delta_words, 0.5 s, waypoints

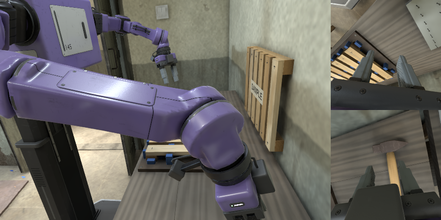R 123 311 253, 40 92 2, -22 12 -97, 50. L 5 239 1001, 17 95 -26, 85 0 53, 47. Base. Camera 1193, -4 36 93, 100 10 0

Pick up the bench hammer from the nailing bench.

R right 12 down 11 near 8 cw 1 tipright 2 L right 0 B500500500
